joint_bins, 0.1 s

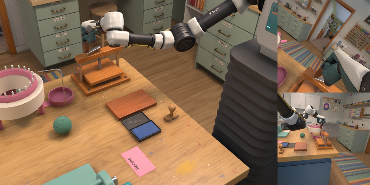R joints 41 23 62 -33 -78 69, 567 -574 234, 15 -31 -94, 14 -93 33, 0, tips 21 44 81, 17 50 125, 6 43 74, -10 40 67, -22 39 60. Torso joints 462. Camera 1086 591 946, -45 -64 -62, -83 56 2

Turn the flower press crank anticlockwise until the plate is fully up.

117 125 149 126 116 126 0 128 128 128 128 128 128 128 128 128 128 128 128 128 128 128 128
